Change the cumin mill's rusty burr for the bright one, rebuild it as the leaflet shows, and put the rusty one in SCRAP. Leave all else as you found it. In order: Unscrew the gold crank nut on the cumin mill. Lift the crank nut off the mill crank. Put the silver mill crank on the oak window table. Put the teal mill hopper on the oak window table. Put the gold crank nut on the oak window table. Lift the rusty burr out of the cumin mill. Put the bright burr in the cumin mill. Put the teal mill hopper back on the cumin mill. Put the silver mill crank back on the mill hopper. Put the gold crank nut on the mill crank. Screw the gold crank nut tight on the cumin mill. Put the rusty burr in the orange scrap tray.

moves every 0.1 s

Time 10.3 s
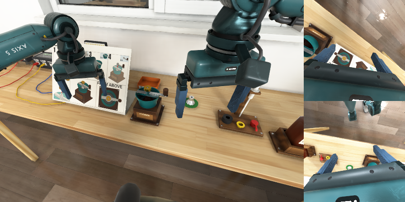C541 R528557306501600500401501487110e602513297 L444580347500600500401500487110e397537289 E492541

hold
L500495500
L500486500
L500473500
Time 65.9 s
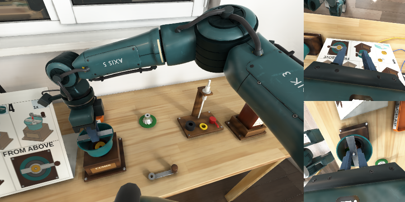C541 R456593315504600494474507596020e528521312 L395577278500600500401500487048e365543213 E492541

hold
hold
R500496500
R500491500
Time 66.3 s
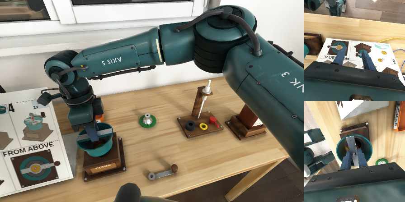C541 R456592315505600493474508596020e527521312 L395577278500600500401500487048e365543213 E492541

R500486500502500501500
R500482500504500502500
R500476500504500503500
R500472499504500503500
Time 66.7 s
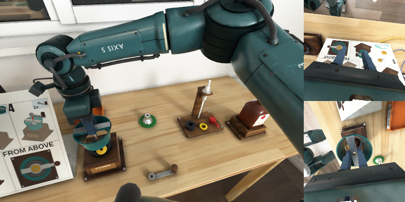C541 R456583315501600498474502597020e530516311 L395577278500600500401500487048e365543213 E492541

R501474500503500502500
R504479501
R512481503
R521482506
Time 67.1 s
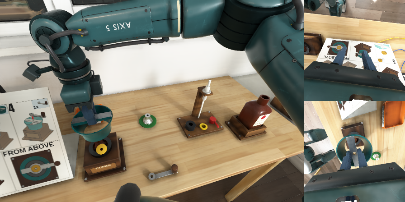C541 R460573316500600500474500597020e534510310 L395577278500600500401500487048e365543213 E492541

R531489508
R537498509
R539512510
R538524510e535507506
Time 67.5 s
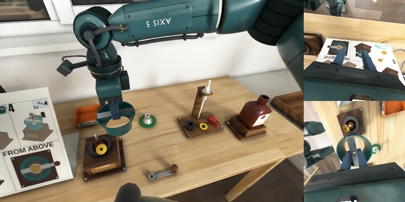C541 R474574319500600500474500597020e549509313 L395577278500600500401500487048e365543213 E492541

R535534509e530512506
R530539508e525516506
R525543506e519518506
R522544506e515518505
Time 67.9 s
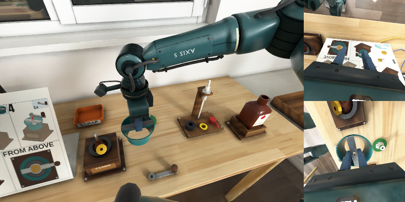C541 R489593323500600500474500597020e561516315 L395577278500600500401500487048e365543213 E492541

R518544505
R515542505
R510535503
R505526502
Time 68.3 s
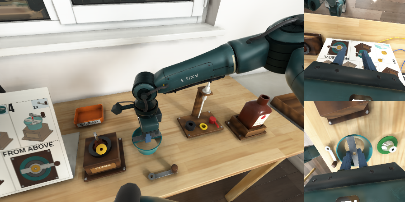C541 R495611325500600500474500597020e564525317 L395576278500600500401500487048e365543213 E492541

R502518501
R500512500
hold
R500501500
hold
hold
R500500500
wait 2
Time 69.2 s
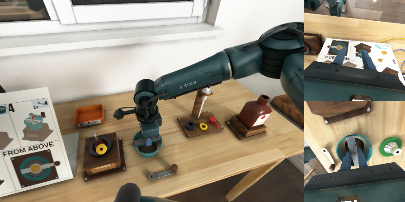C541 R495615325500600500474500597020e563528318 L395577278500600500401500487048e365543213 E492541

hold
R500500500500500500514
hold
hold
hold
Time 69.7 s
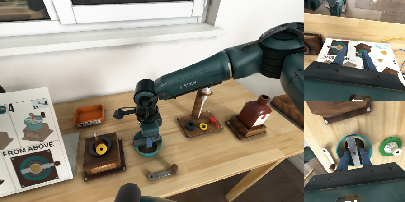C541 R495615325500600500474500597034e563528318 L395577278500600500401500487048e365543213 E492541

R500497500
R500491500500499500500
R500486500501496499516
R500484499502490496500
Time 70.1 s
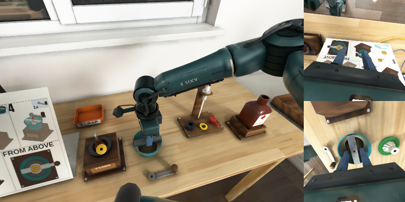C541 R495612325500600500473500596034e564526318 L395577278500600500401500487048e365543213 E492541

R499484498502486493500
R497484497503484492500
R496485496504484493500
R496486495504484494500
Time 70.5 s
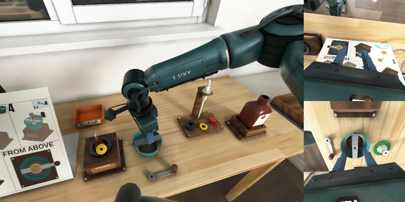C541 R494604324511599507450499587050e558521317 L395577278500600500401500487048e365543213 E492541

R495487495504484494500
R494486495505484493500
R493487495505484494500
R492488495505484495500
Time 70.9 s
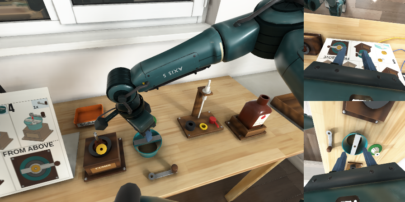C541 R491598322517597517430499572050e552516315 L395577278500600500401500487048e365543213 E492541

R492489495505484495500
R491489495506485495500e484486493
R490491494506485496500
R489492494506485496500
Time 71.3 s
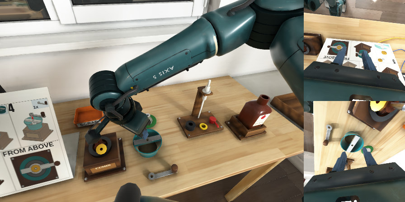C541 R488594320518594528417500555050e545510313 L395576278500600500401500487048e365543213 E492541

R489493494507485496500
R488494493507485497500
R488495492506485498500
R487496493507485498500
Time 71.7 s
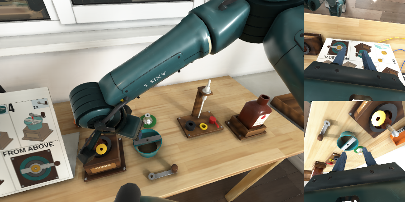C541 R482591317515590542406500534050e539507310 L395576278500600500401500487048e365543213 E492541

R487497493507485498500
R487497492507485499500
R487498492507486499500
R487499492506486499500
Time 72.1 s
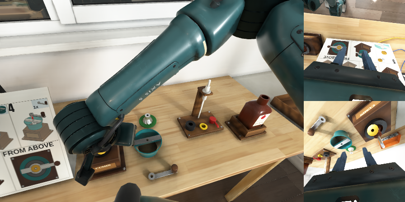C541 R476589313506584554401500512050e533505307 L395576278500600500401500487048e365543213 E492541

R487500492506486500500
R488501493507486500500
R488502493507486500500
R488504492506486501500
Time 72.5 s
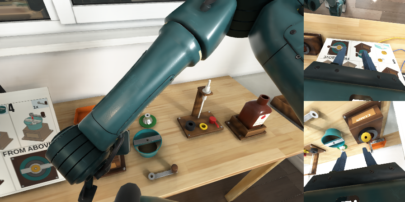C541 R470589309492577563401500487050e529504305 L395576278500600500401500487048e365543213 E492541

R488506493506486502500
R489507494506486502500
R490508494506487502500
R492510496506487502500
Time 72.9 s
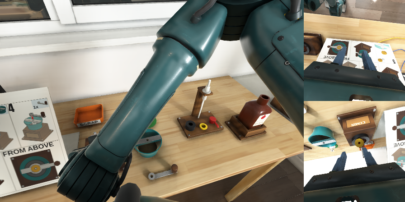C541 R465592306476571567406500467050e525505304 L395576278500600500401500487048e365543213 E492541

R494511497505487502500e497510504
R496511498505488502500e501516509
R497508499504491502500e502514508
R498504499e501505503
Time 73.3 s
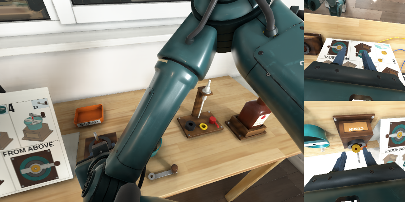C541 R463597305462565566413500450050e524510306 L395577278500600500401500487048e365543213 E492541

hold
R500500500500500500500
hold
R499501501
R495504505
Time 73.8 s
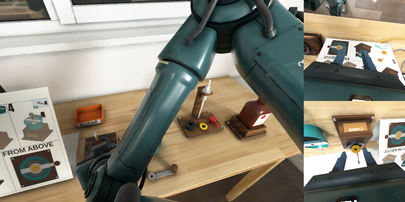C541 R462597305462564566414500450050e524510306 L395576278500600500401500487048e365543213 E492541

R493507508500500500494
R493508509e502515508
R493508508e505519511
R495507508
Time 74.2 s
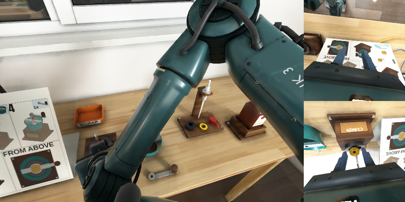C541 R459601309462564566413500450044e525516309 L395577278500600500401500487048e365543213 E492541

R496506506
R498503503
hold
hold
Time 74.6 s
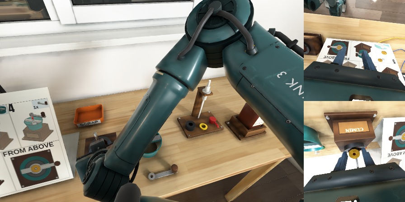C541 R458602310462564566413500450044e524517309 L395577278500600500401500487048e365543213 E492541

R500500500500500500460
R500500500500500500460
R500500500500500500461
hold
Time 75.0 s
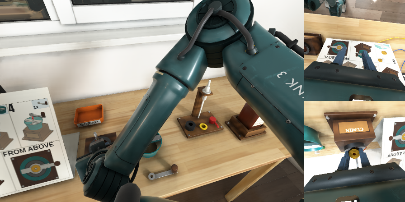C541 R458602310462564566413500450029e524517309 L395577278500600500401500487048e365543213 E492541

hold
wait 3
R501495500
R504491500499500500500
R515491501496501498500
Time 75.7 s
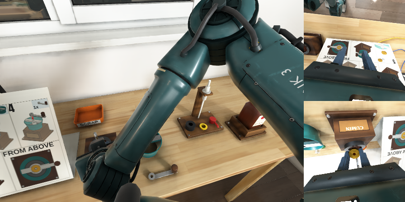C541 R459600310462565566413500450029e526516309 L395577278500600500401500487048e365543213 E492541

R527493502493503496500
R540495503490504495500
R549497503487505494500
R554499504486505493500
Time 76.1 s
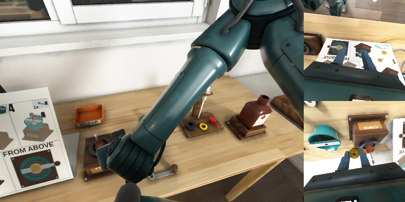C541 R476598312471576557411500455029e543509312 L395577278500600500401500487048e365543213 E492541

R555501504486505493500
R555503504485506493500
R555505504485506493500e554491490
R554508504485506494500e553498488
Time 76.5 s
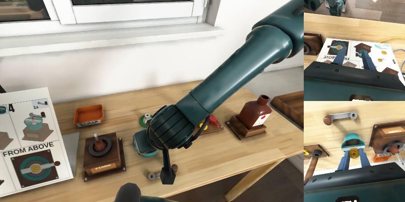C541 R500599314483590541407500462029e568505309 L395577278500600500401500487048e365543213 E492541

R552512504485506495500e558515490
R548520505485505495500e558536494
R545528506485505495500e551546494
R542532505486505495500e542546491
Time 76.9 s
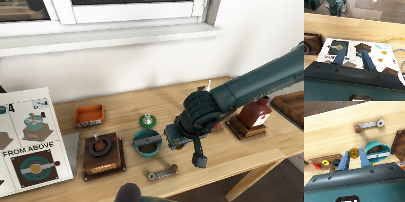C541 R520606316492597522405499469029e593518306 L395577278500600500401500487048e365543213 E492541

R537533503486505495500e531541491
R525531501488504496500e516532496
R513527500492503498500
R505521500496502499500
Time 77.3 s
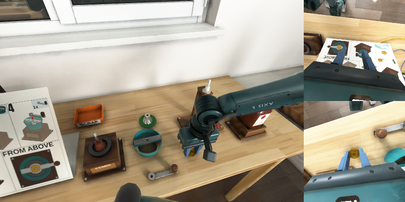C541 R534622317499600502403500477029e601532304 L395576278500600500401500487048e365543213 E492541

R501513500
R500506500
R500501500500500500500
hold
hold
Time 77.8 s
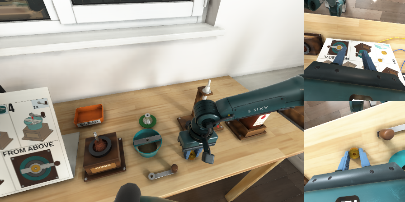C541 R535625317500600500403500477029e601534304 L395576278500600500401500487048e365543213 E492541

R500501500500500500515
hold
hold
hold
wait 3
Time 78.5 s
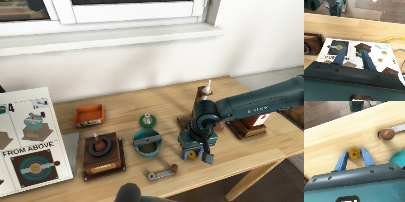C541 R535626317500600500403500477044e600534304 L395576278500600500401500487048e365543213 E492541

hold
R499495500 L501495501
R499486500500501500500 L504487503501500500500
R497477504500506500504 L512481508503500500500
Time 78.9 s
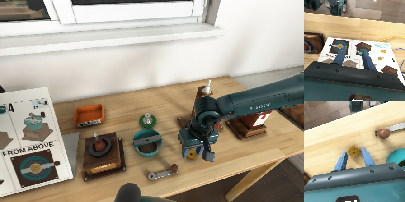C541 R534621317500600500402500479044e601533304 L397573279500600501401500487048e365542214 E492541

R491470510500512500500 L524480515504500501500
R484469517500517500500 L535485522504500501500
R479472522499518500500 L542494526504500500500
R476475524499518500500 L545502526505500500500
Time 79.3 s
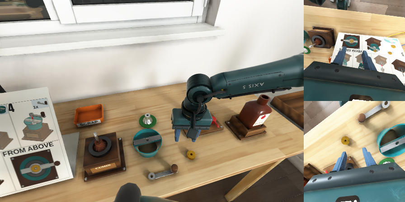C541 R527608325500600500400500505048e597528306 L413568289499600507401500486048e364535229 E492541

R475478525500518499500e474487513 L546509526505500500500e507481544
R474481527500518500500e472488512 L546513527505500500500e510481546
R472483528500518500500 L545515528506500500500
R472486528500519500500 L545516528506500500500
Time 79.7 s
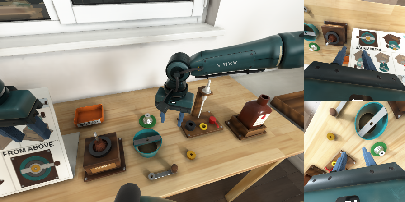C541 R515600337500600500405500532048e584523311 L433573301497599515401500486048e369527250 E492541

R471490529500518500500 L545516527505500500500
R470496530500518500500 L545516527505501500500
R471503530501518500500 L542516526505501500500e529495543
R472510529501518500500 L533514521505500500500
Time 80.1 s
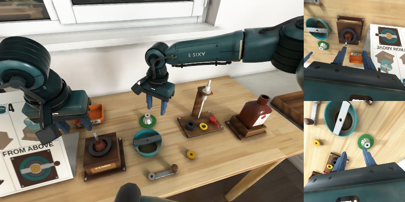C541 R502599350500600500418500558048e569524316 L452580312497598522401499487048e381524272 E492541

R474517527500518501500 L523511514
R480521521501515501500 L513508508502500500500
R489520513501511500500
R496514506501507500500
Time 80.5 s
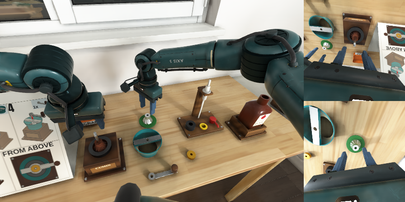C541 R494607357500600500432500574048e557531319 L457583315496597524401500487048e387524279 E492541

R499507502
L500500501
R501500500500500500500
L500500500
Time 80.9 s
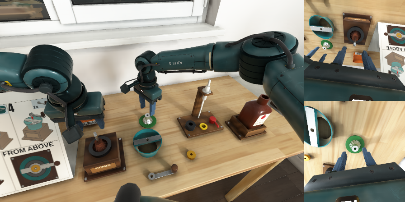C541 R494608357500600500433500574048e556532319 L456583315497597524401500487048e387524279 E492541

L500504499
L500511499
L501519499
L501525499
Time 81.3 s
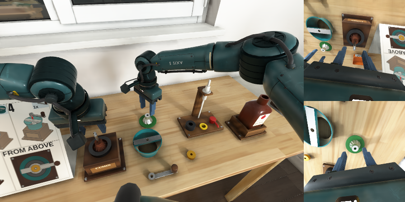C541 R494608358500600500433500574048e556532319 L457589314497597524401500487048e387526279 E492541

L501528498
L501528498
L501524499500500500490
L500519500
